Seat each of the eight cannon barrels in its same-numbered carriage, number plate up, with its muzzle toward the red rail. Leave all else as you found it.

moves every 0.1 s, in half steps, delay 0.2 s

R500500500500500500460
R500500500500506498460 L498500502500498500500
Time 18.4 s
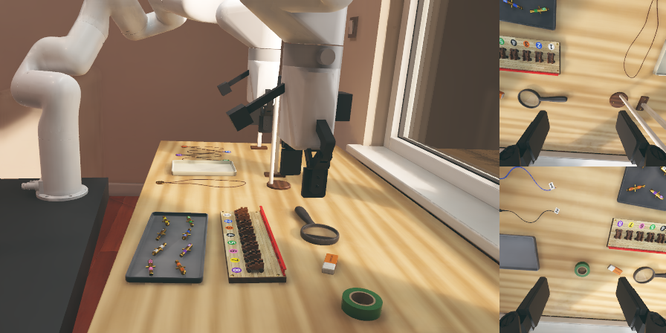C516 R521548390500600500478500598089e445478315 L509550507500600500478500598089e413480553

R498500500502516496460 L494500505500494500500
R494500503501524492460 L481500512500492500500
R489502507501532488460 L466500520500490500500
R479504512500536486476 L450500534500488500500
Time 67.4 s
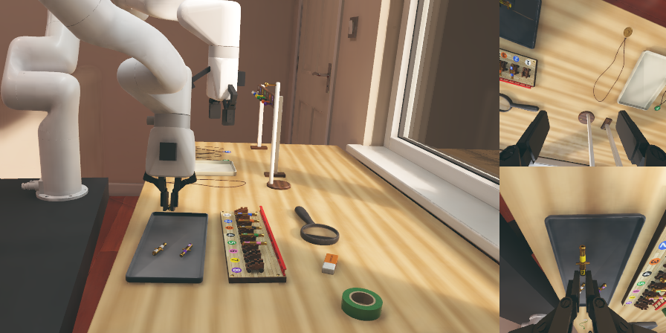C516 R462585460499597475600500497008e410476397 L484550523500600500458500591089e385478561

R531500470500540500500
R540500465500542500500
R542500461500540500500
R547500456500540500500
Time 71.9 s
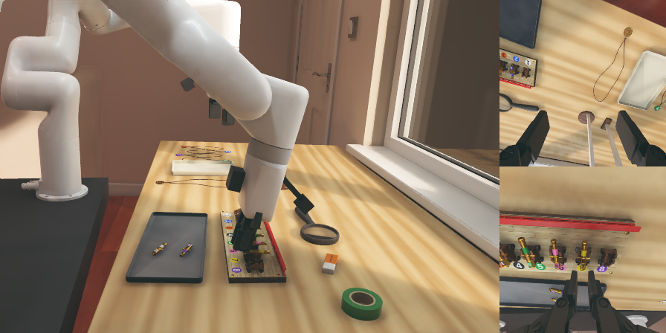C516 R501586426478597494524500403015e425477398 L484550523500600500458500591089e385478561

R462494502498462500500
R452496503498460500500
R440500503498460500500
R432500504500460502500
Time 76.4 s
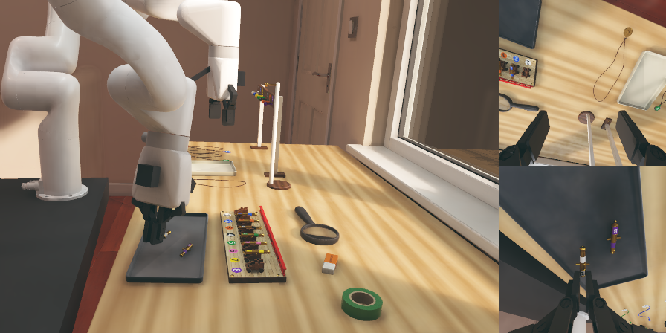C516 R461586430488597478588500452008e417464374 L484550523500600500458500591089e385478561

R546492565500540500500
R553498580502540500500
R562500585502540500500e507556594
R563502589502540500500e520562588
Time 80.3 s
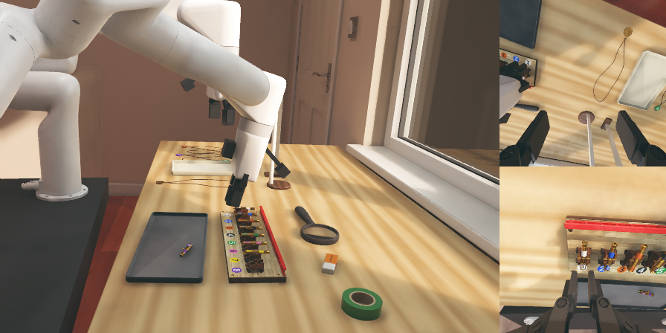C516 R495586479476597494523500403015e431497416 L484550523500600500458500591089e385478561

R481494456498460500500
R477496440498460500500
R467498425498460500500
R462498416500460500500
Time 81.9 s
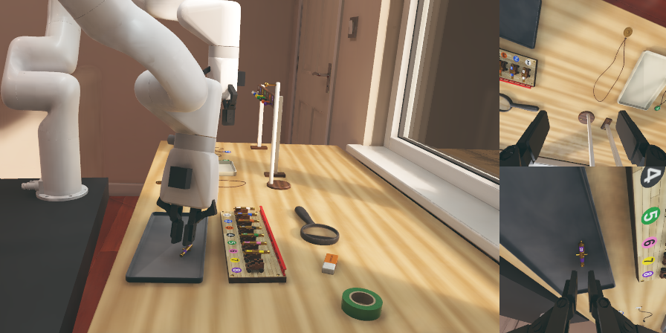C516 R474589429493597475596500473015e415468385 L484550523500600500458500591089e385478561

hold
hold
R500498502
hold
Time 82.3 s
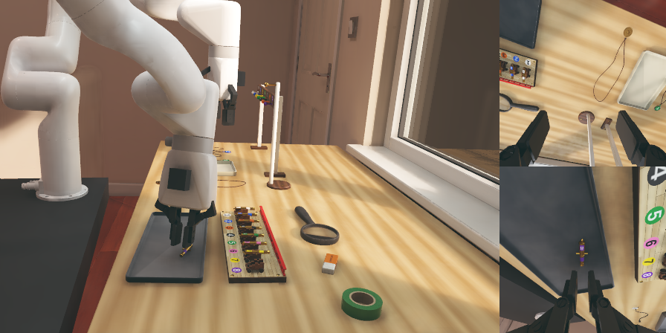C516 R473589429494597475597500474015e415468384 L484550523500600500458500591089e385478561

hold
hold
R500510500500502500500
R498520502
R498524502e491514525
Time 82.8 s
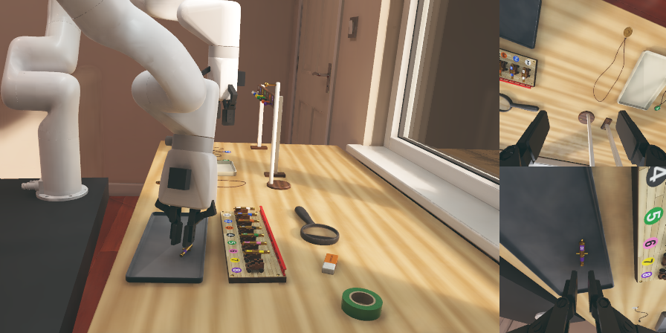C516 R473589429494597475597500474015e415468384 L484550523500600500458500591089e385478561

R500522500
R500514500
R500508500
R500504500
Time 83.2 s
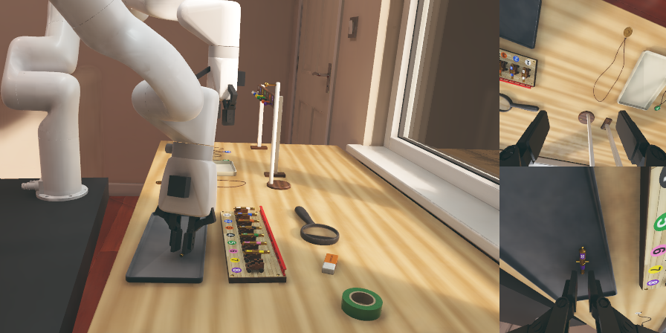C516 R473593430493597475596500474015e413470389 L484550523500600500458500591089e385478561

R500502500
hold
R500500500500500500485
R500500500
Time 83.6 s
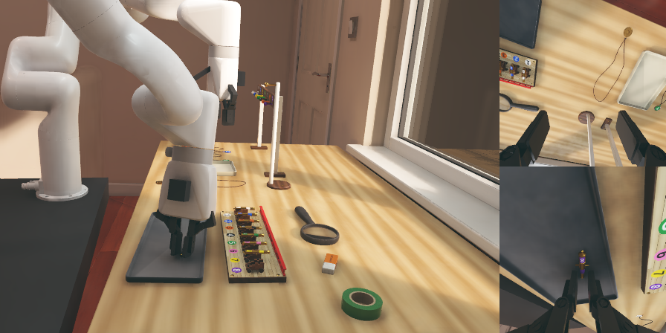C516 R473594429493597475596500474015e413471390 L484550523500600500458500591089e385478561

hold
hold
hold
hold
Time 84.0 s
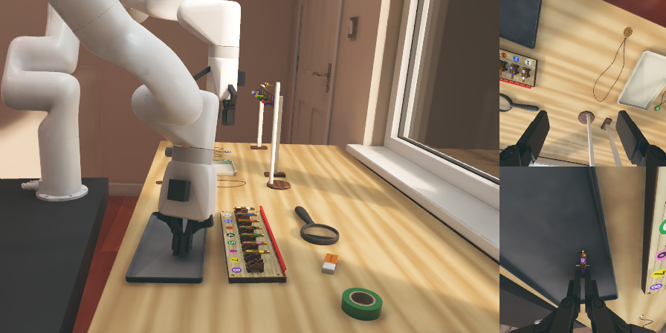C516 R473594430493597475596500474005e413471390 L484550523500600500458500591089e385478561

R500490500500496500500
R500478500500488500500
R502464500500476500500
R502458500498466500500
R506462499498462500500
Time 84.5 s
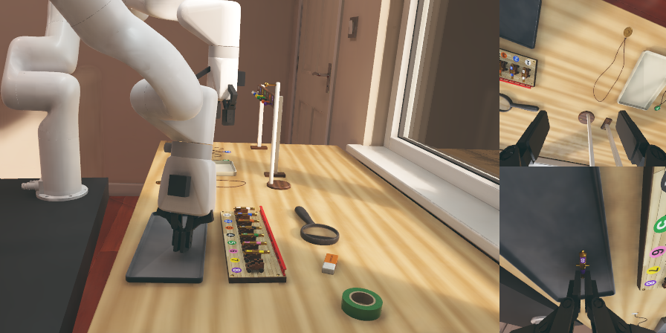C516 R473590429496597475598500482005e414468385 L484550523500600500458500591089e385478561

R510476499498460500500
R514488496498460500500
R518494496500458500500e504494485
R523498493500458500500
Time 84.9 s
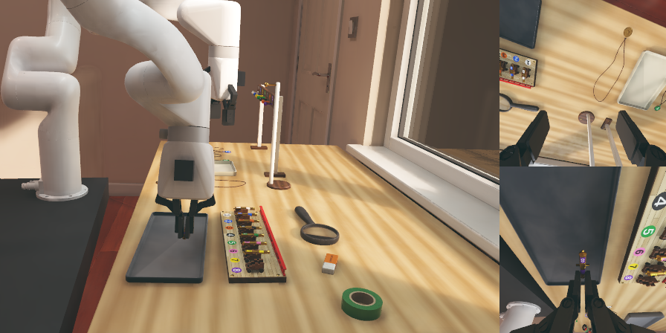C516 R475584429503596474599500511005e417465378 L484550523500600500458500591089e385478561

R529498491500460500500
R535500490500460498500
R539500489500460498500
R541500489500460500500
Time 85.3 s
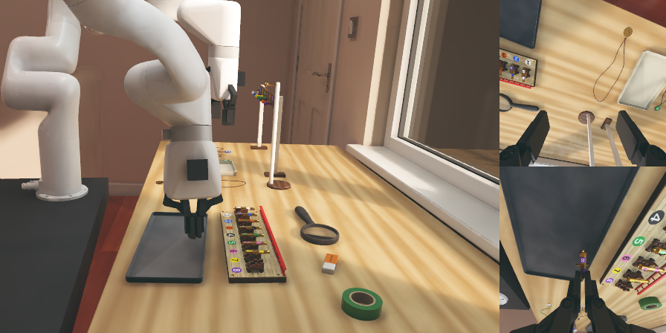C516 R481584427510596476592500540005e418465376 L484550523500600500458500591089e385478561

R545500487500460500500
R549500484500460500500
R551500486500460498500
R553500486500460498500
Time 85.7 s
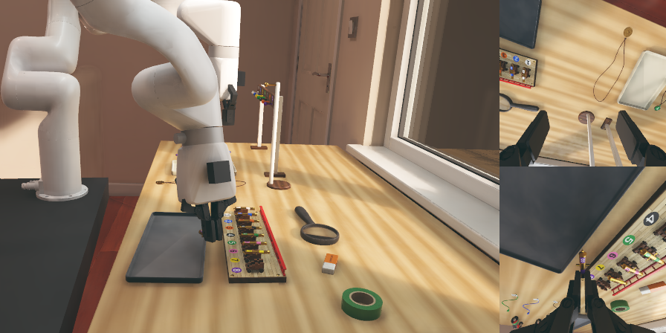C516 R489584425516596479579501562005e420464375 L484550523500600500458500591089e385478561

R551500486500460500500
R551500486500460500500
R549500486500458498500
R543500489502458498500
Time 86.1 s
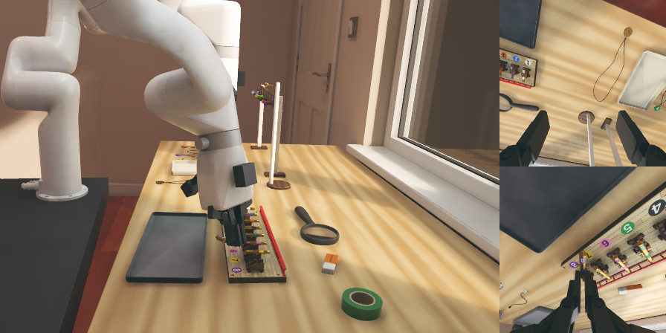C516 R501584422522596485554501584005e423465375 L484550523500600500458500591089e385478561

R541500489502460500500
R537502490502460500500
R531504492500460498500
R525508493500460498500
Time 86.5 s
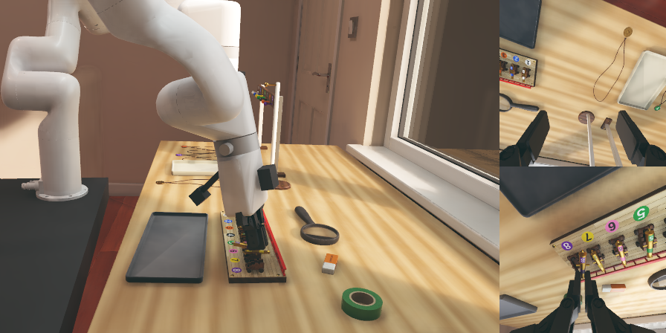C516 R509584420526596491531500595005e425465375 L484550523500600500458500591089e385478561

R520508496500460500500
R513510494500464500500
R510508497502468500500
R506506499502478500500
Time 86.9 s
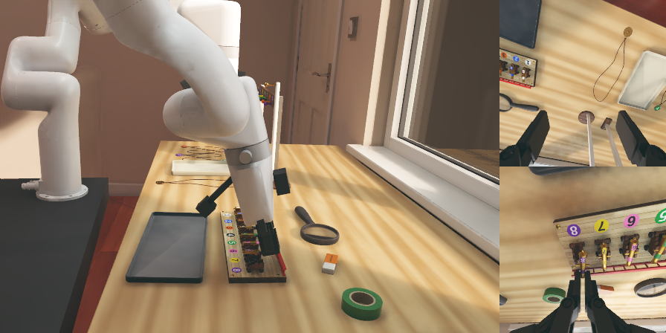C516 R514586419528596499502501600005e428465375 L484550523500600500458500591089e385478561

R504502500500488500500
R500500502500494500500
hold
hold
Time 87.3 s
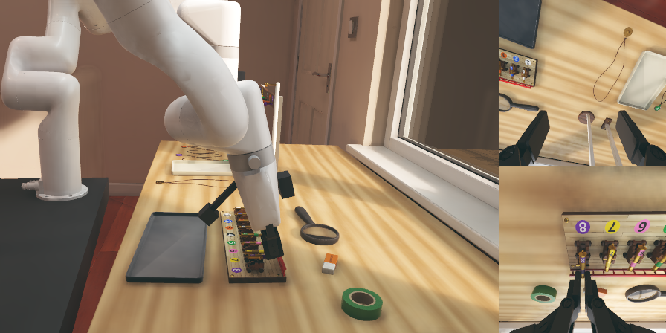C516 R515587418527596503488500599005e430465375 L484550523500600500458500591089e385478561

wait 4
R500504500
R500510500
R500512498
R500512498
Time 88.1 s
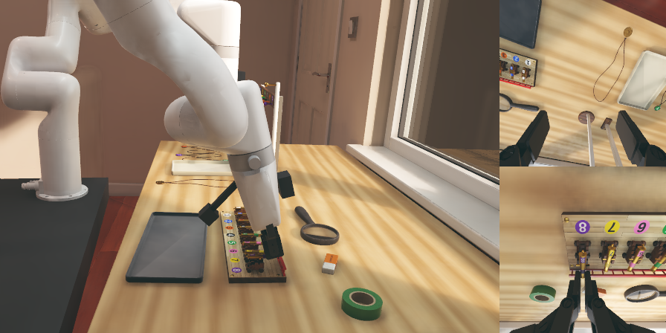C516 R515587418527596503488500599005e431466375 L484550523500600500458500591089e385478561

hold
R500506500
hold
R500502500500500498510
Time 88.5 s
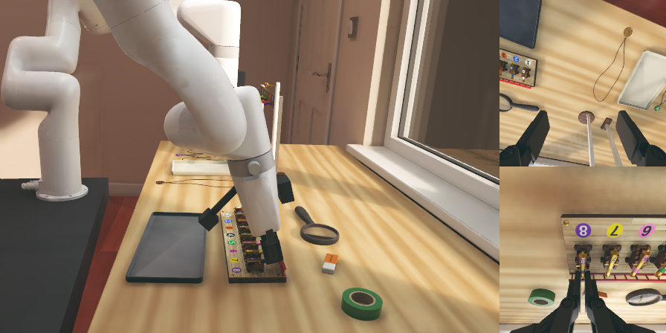C516 R515589418527596503488500599005e431466376 L484550523500600500458500591089e385478561

R500500500500500498509
R500500500
hold
hold
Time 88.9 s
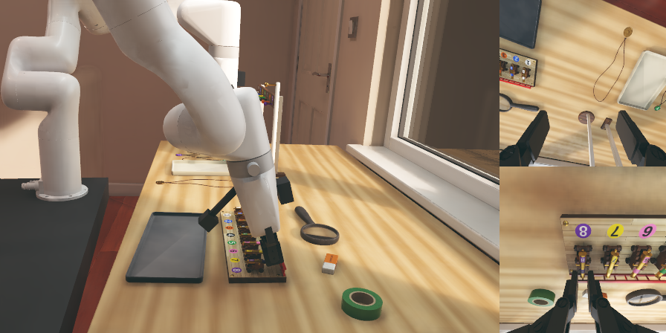C516 R515589418528596503488500599015e431466377 L484550523500600500458500591089e385478561

hold
R500488500e492498497
R500476502500500502500
R497458508501502506500
R494448515497502512540
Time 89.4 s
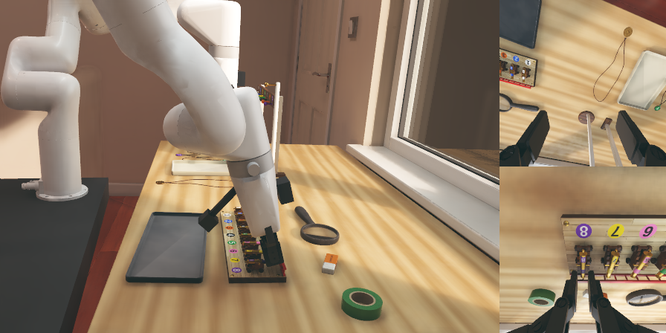C516 R515588418528596503488500599015e430466376 L484550523500600500458500591089e385478561

R490440531498500518540
R483440544497500523540
R480442553497500523540
R478450553497498523540
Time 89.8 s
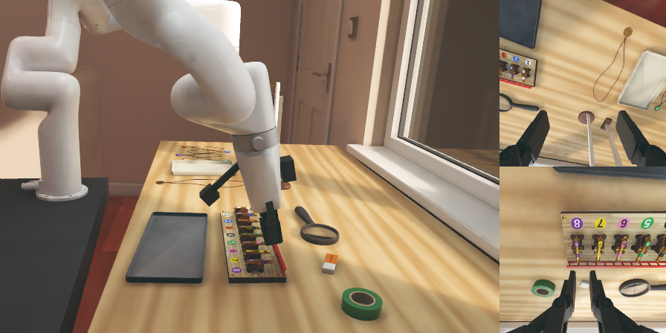C516 R513577423518598503488500599035e429464370 L484550523500600500458500591089e385478561

R481466542497500523525
R486478534498500518500
R492490519497500512500
R497494508
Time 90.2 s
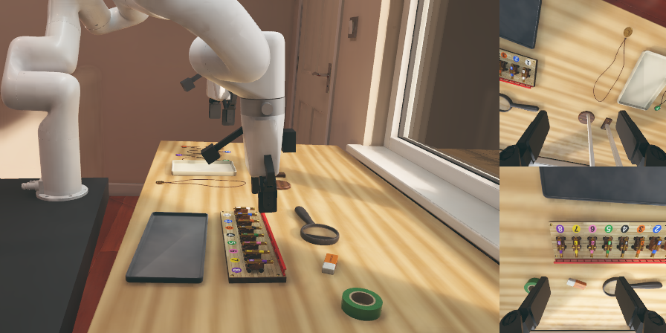C516 R509568432504600501488500599089e429465374 L484550523500600500458500591089e385478561

R498498502
hold
hold
hold
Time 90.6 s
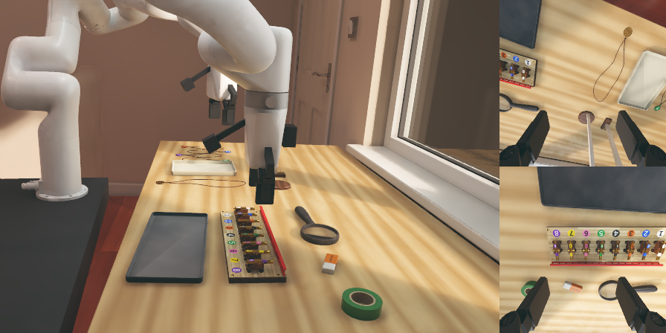C516 R509567434500600500488500599089e429465375 L484550523500600500458500591089e385478561

hold
hold
hold
hold
